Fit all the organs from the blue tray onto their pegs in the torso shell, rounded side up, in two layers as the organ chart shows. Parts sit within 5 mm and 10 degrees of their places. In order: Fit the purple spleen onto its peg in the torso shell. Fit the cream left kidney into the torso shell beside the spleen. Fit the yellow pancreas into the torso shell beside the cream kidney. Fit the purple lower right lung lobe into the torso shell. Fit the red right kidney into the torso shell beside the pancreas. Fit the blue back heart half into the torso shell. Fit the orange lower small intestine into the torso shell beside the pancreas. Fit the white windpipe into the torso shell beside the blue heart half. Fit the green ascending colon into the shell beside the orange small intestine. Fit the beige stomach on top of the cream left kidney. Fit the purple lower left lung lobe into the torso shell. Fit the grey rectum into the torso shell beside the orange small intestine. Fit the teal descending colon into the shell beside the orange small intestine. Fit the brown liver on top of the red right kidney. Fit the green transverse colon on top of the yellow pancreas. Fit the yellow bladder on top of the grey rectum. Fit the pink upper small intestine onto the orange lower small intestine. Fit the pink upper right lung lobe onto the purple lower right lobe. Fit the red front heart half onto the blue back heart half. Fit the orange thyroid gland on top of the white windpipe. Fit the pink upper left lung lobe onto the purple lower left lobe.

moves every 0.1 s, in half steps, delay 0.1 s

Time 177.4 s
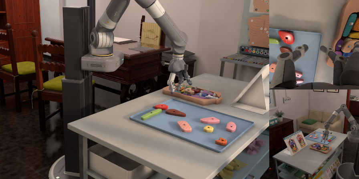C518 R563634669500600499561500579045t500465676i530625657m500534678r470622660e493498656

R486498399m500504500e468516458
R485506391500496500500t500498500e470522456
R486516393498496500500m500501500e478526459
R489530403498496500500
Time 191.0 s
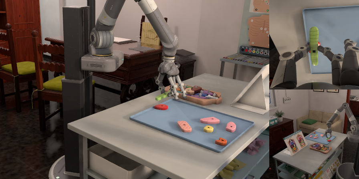C518 R550635656499600499569500428022t500476675i530604672m500521678r470597675e488489667

R564500602i500497501r500498501
R564500602e548514526
R564498602i500497501
R566498600i500496502
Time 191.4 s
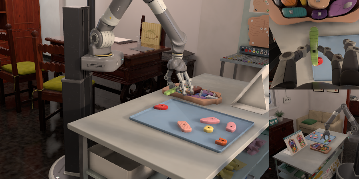C518 R565635680499600499569500428022t500476675i530601674m500521678r470595676e500492674

R566502602i500495502
R564504602
R559504597
R554504586
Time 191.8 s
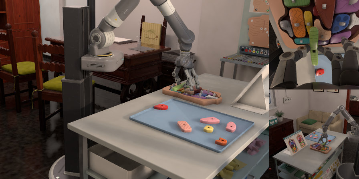C518 R579635702499600499569500428022t500476675i530596676m500521678r470595676e512497683

R543504567e535526522
R530502546
R515500522
hold
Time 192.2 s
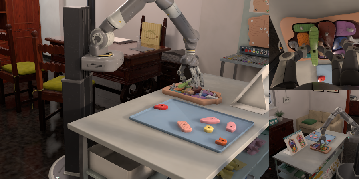C518 R589636717499600499569500428022t500476675i530595676m500521678r470595676e520502689

hold
hold
R498504500502498500500
R496506501
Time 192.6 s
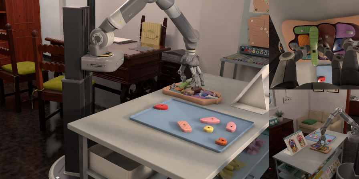C518 R589636718500600499569500428022t500476675i530595676m500521678r470595676e520502690

R496506499
R498504498
R498506500500498500500
R500510500
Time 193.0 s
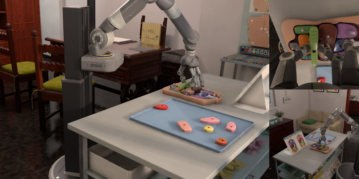C518 R588637718500600500570500429022t500476675i530595676m500521678r470595676e521503689

R500512500
R500512500
R500508500
R500504500
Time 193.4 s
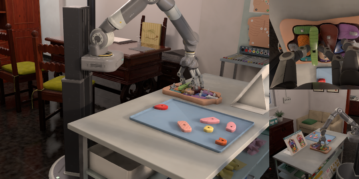C518 R588640718499600500571500429022t500476675i530595676m500521678r470595676e522504689

hold
hold
hold
R500500500t500506498m500490496
R500502500t500501500m500499500
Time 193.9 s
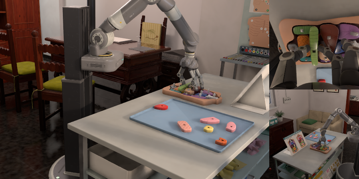C518 R588641718500600500571500429022t500476675i530595676m500521678r470595676e522504689

Rt500498500m500501500
R500498500t500497500m500502500
Rt500497500m500503500
hold
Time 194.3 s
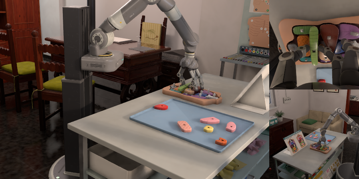C518 R588641718500600500571500429026t500473676i530595676m500523678r470595676e522504689

R500488498t500500499
R499472496500502500500t500501500
R500458484500504500500i500508496m500502500r500509496
R499452464500508500500t500499500i500517491r500517491
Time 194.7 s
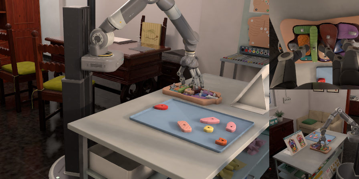C518 R588639718500600500571500429029t500472675i530595676m500525678r470595676e521503689

R500466427500518500500t500499500i500517490r500520488
R502486395500526500500i500516489r500518487
R504498380502528500500i500514490r500513490e483502452
R502500379500530500500i500510492r500509493e485506450
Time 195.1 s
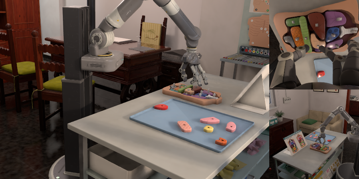C518 R589631703500600500561500421031t500472675i530613666m500527678r470615665e515499684

R502500381500530500500i500506495
R502500381500530500500r500502498
R502500379500530500500i500505496
R500500381500528500500
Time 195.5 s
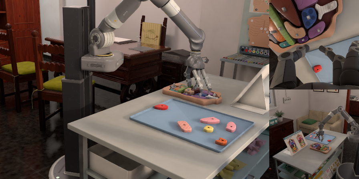C518 R589631676500600500541500409032t500472675i530621660m500527678r470624658e512500674

R502500381498528500500i500502498
R502500381498530500500
R502500381500530500500e498528456
R502500379500530500500e498532452
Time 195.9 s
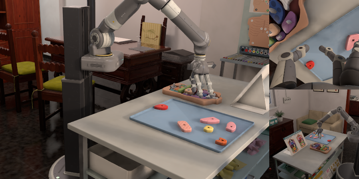C518 R590631650500600500520500402032t500472675i530624657m500527678r470624657e511504666

R502500379498530500500e502534457
R502500381498528500500
R502500381498528498500
R502504381500530498500
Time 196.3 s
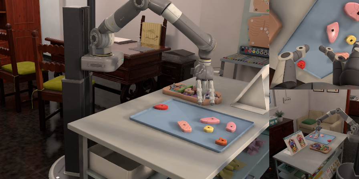C518 R590631623499600500497500400032t500472675i530624657m500527678r470624657e512512656

R500514383500530500500
R501526387498528500500
R504534395498524498500
R504538407498522498500
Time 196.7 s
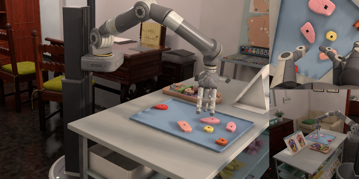C518 R591634597499600501475501403032t500472675i530624657m500527678r470624657e515526647

R500534427498518500500
R500524452498512500500
R501510476498506498500
R501502492
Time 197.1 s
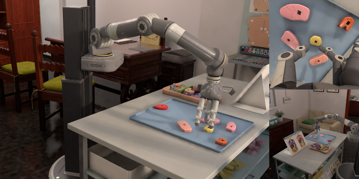C518 R591641581499600501462500408032t500472675i530624657m500527678r470624657e519543641

hold
hold
R502508500t500495500m500504500
R502518500500498500500t500487500m500513500
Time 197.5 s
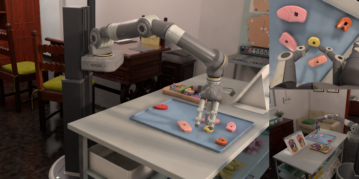C518 R591641580500600500461500408032t500472675i530624657m500527678r470624657e519544641

R502522500t500487500
R502522498
R502526498
R502528500
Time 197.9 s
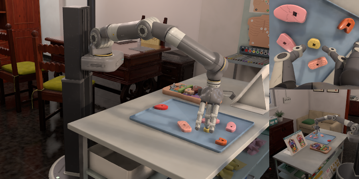C518 R592645580500600500462500408056t500460676i530624657m500539678r470624657e519547640

R500524500
R500516500
hold
hold
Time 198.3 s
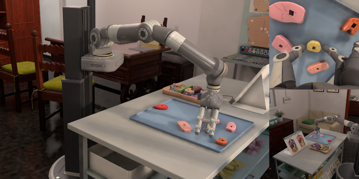C518 R592650580500600500462500408058t500458675i530624657m500540678r470624657e520550640

hold
R498500500t500504500m500496500
R498502500m500495500
R500500500t500504500m500495500
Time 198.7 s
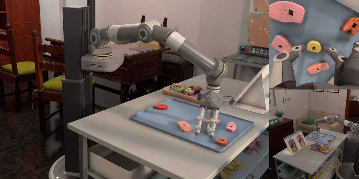C518 R592651580500600500462500408055t500459676i530624657m500538678r470624657e520550640

Rt500504500m500495500
Rt500504500m500495500
Rt500501500m500498499
R500498500t500505499i500497502m500491498r500497503
R500494500t500510498i500493506m500483495r500493506
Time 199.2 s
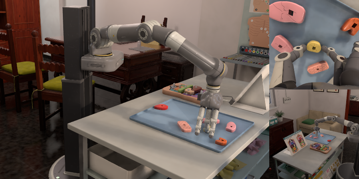C518 R592651580500600500462500408049t500462676i530624657m500534678r470624657e520550640

R500484502500498500500t500514497i500492506m500479494r500493506e492490497
R499474504500496500500i500492506r500492506
R498456514500492500500t500515496i500492506m500479494r500492506
R496444533500484500500i500492505r500492506
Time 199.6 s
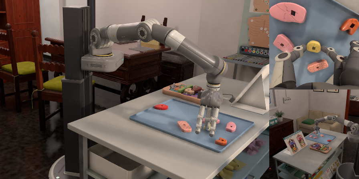C518 R592647580500600500463500407046t500463676i530616664m500532678r470617663e519548640

R494444559500466500500i500492505r500492505
R487454582500452502500t500514497i500492505r500492505
R485470601500442502500i500492505r500492505
R485486613500434500500i500492505r500492504
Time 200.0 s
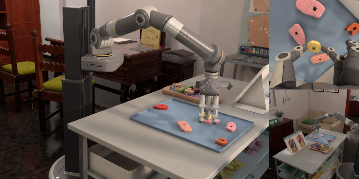C518 R590636592500600500486500401045t500464675i530606670m500532678r470607670e515530644

R483496617502432502500i500492504r500494503e471436526
R482500619502432502500e475448524
R482500619500430502500r500496502e477452525
R482500621500430502500i500498501r500496502
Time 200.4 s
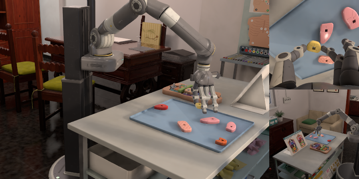C518 R587635617500600499537499407045t500464676i530597675m500532678r470599674e508514651

R484500619502432502500
R484500619502432502500
R483500617502432502500
R482500619502432502500
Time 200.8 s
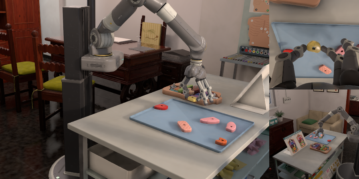C518 R583635644500600499579499439045t500464676i530595676m500532678r470596676e505505657

R482500619502432502500e497482523
R483500617500430500500e499484522
R483500617500432500500e505488524
R484498619500432502500
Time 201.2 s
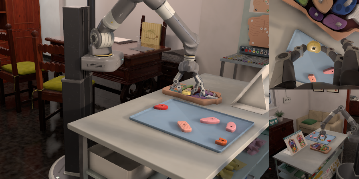C518 R578635670500600499599500489045t500464676i530595676m500532678r470596676e504501663

R482500621502432502500
R482500619502432502500
R483500617500432500500
R484502619500432500500e526506527
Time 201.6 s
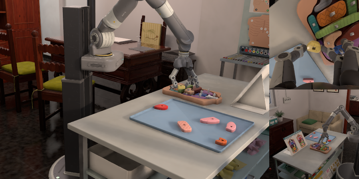C518 R574635696500600499591500541045t500464676i530595676m500532678r470596676e507499670

R483506613502434502500
R486506605502440502500
R487506584502450500500
R490504562500464500500
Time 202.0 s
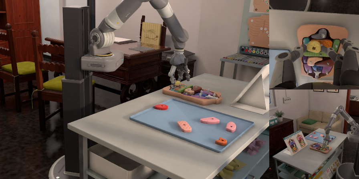C518 R571636721500600500560501580045t500464676i530595676m500532678r470596676e513500676

R495502535500480500500
hold
R500500500502500500500
hold
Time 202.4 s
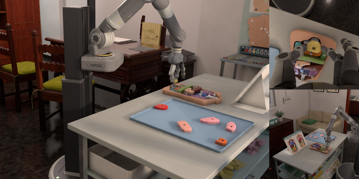C518 R570637730500600499545501589045t500464676i530595676m500532678r470596676e516501680

hold
R500500500500502500500
R502504500500504500500
R502508500
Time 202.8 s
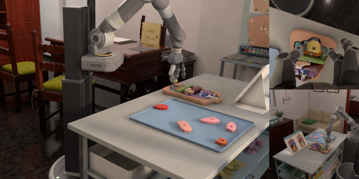C518 R570637730500600500546500589045t500464676i530595676m500532678r470596676e516501680

R502510500
R500512500
R500512500
R500512500
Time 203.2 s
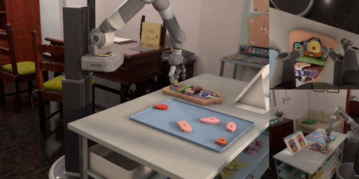C518 R570639730500600500547500588045t500464676i530595676m500532678r470596676e518503680

R500512500
R500512500
R500514500
R500512500
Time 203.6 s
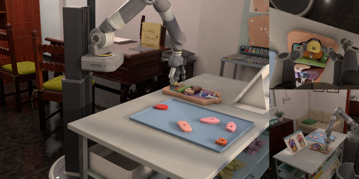C518 R570642730500600500547500588045t500464676i530595676m500533678r470596676e519504680

R500510500
hold
hold
R500502500t500513497m500481495r500499500
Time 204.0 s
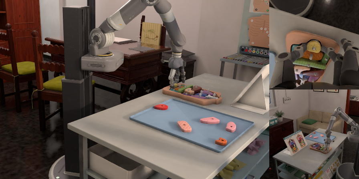C518 R570644730500600500547500588045t500464676i530595676m500533678r470596676e520505680

Rt500506499m500491498
Rt500499500m500501500r500501500
R498496498t500498500m500501500r500501500
R498484498t500497500m500502500
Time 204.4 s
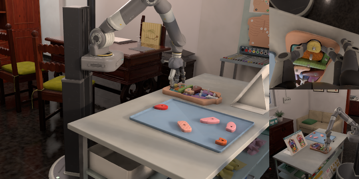C518 R570644730500600500547500588047t500463676i530595676m500534678r470595676e521505680

R499472496500502500500t500496500m500503500
R500458482500508500500t500498500
R499452462500516500500i500512494m500503500r500512494e459474477
R496466424500532500500i500517491r500517490
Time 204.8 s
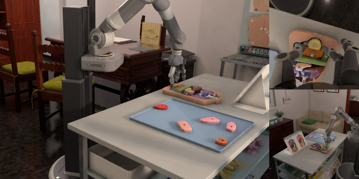C518 R570638728500600500549500587054t500460676i530595676m500537678r470596676e516502680

R493488390500548500500t500499500i500520487r500516490
R495498376500556500500i500515490r500513491
R493500374500556502500i500512490r500513490
R493500374500554502500i500508493e462494461
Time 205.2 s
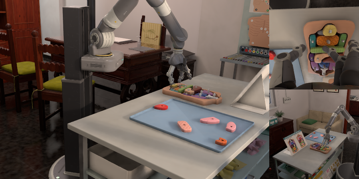C518 R569634707501600500574500567056t500459676i530616664m500539678r470615665e506497672

R495500374500554500500r500505495e465498462
R495500374500556500500i500503498e469500466
R494498378498556500500r500503497e474502469
R493500376498554500500
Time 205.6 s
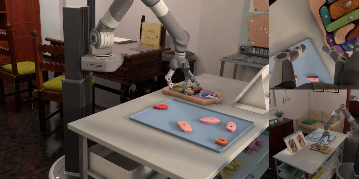C518 R568634683500600501594500535056t500459676i530623658m500539678r470621660e498496664

R493500374500554500500
R493500374500556500500
R495500376498554500500r500505496
R496500377498554500500
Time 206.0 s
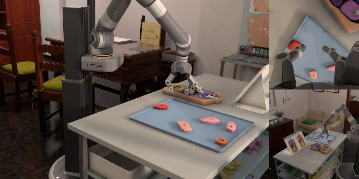C518 R567634652500600501599500488056t500459676i530625657m500539678r470622660e494498657

R493498376500554500500r500502498e491522465
R493500376500554498500e493528463
R493502376498554498500e497530464
R494508378498554500500e505538463
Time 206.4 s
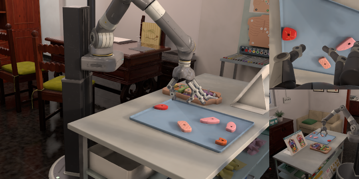C518 R565634624500600501586500448056t500459676i530625657m500539678r470625657e492503649

R496514377498554500500
R495522386498550500500
R497526400498544498500
R498524422498534498500
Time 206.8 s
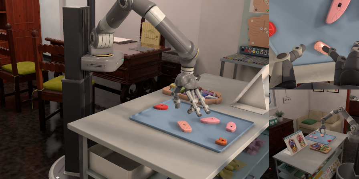C518 R564637598500600501558501418056t500459676i530625657m500539678r470624657e494513641

R497516446498522500500
R499508474498512500500
hold
R500500500
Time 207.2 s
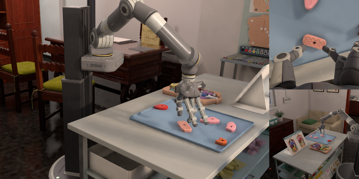C518 R564641585500600500541501409056t500459676i530625657m500539678r470624657e497520637

hold
R500502500t500496500m500504500
R500510500t500487500m500513500
R502518500t500479500m500520500
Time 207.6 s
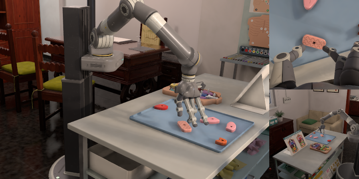C518 R564641585500600500541500409060t500457676i530625657m500541678r470624657e497520637

R502522500t500478500m500522500
R502524500
R502526502500498498500
R502528502
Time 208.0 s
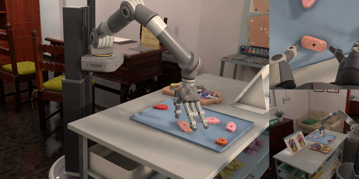C518 R564646585500600500541500409104t500436676i530625657m500564678r470624657e498523636

R500522500
R500516500e497510492
hold
hold
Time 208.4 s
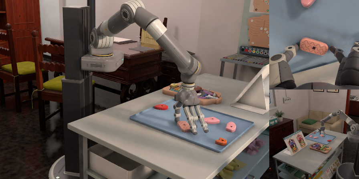C518 R564650585501600500542500409107t500434676i530625657m500565678r470624657e498526634

hold
hold
R500502500t500506500m500496500
Rt500507500
R500500500m500495500
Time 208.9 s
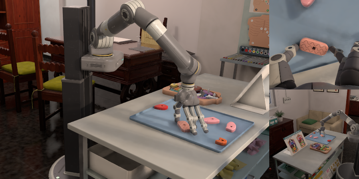C518 R564651585501600500542500409103t500436676i530624657m500563678r470624657e498526634

Rt500498500m500495500
Rt500498500m500497500
Rt500505500i500498502m500489500r500496504
R500498500t500512500i500494505m500481499r500493506
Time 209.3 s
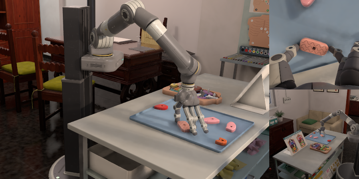C518 R564651585501600500542499409100t500437676i530624657m500560678r470624657e498526634

R500494500t500514500i500491508m500479499r500493506
R500484502t500517500i500492507m500477498r500492506
R499474504i500492506r500492506
R500458514500494500500i500492505r500492506
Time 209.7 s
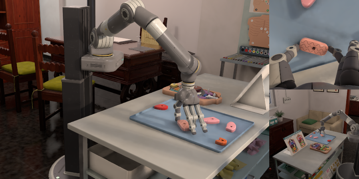C518 R564649585501600500542499409096t500438676i530616665m500557678r470615665e498525634

R504442532500486500500r500492505
R509440565500470500500i500499500r500493505
R513450595500454502500
R513472611500446502500r500496502e488452534
